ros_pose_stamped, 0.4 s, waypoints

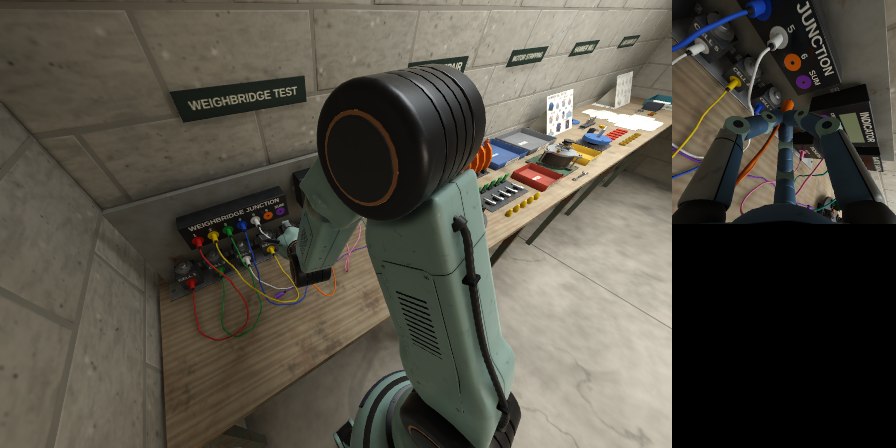R 534 43 1067, 90 -10 -42, 12 -89 45, 2, tips 0 -9 147, 6 3 145, -9 7 147. Base. Camera 39 167 1567, 62 -38 -69, -52 -85 0
pose: {position: {x: 0.5343, y: 0.0426, z: 1.0669}, orientation: {x: 0.825, y: 0.172, z: 0.511, w: 0.165}}
gripper: {position: 0.0021}
thumb: {thumb_x: 0.0000, thumb_y: -0.0093, thumb_z: 0.1467}
index: {index_x: 0.0058, index_y: 0.0032, index_z: 0.1450}
middle: {middle_x: -0.0085, middle_y: 0.0074, middle_z: 0.1469}
base: {forward: 0.0000, left: 0.0000, turn_left: 0.000}

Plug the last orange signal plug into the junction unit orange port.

pose: {position: {x: 0.5754, y: 0.0647, z: 1.0596}, orientation: {x: 0.811, y: 0.208, z: 0.528, w: 0.142}}
gripper: {position: 0.0000}
thumb: {thumb_x: 0.0000, thumb_y: -0.0041, thumb_z: 0.1443}
index: {index_x: 0.0023, index_y: 0.0014, index_z: 0.1432}
middle: {middle_x: -0.0034, middle_y: 0.0017, middle_z: 0.1436}
